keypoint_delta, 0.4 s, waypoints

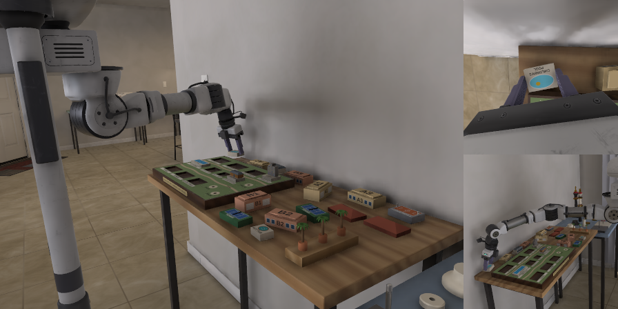R 2 307 1478, 22 95 22, 71 0 -70, 57. Base. Camera 1178, -1 21 98, 100 5 0

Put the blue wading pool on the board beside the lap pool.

R500471467474500489486500537 B500500500
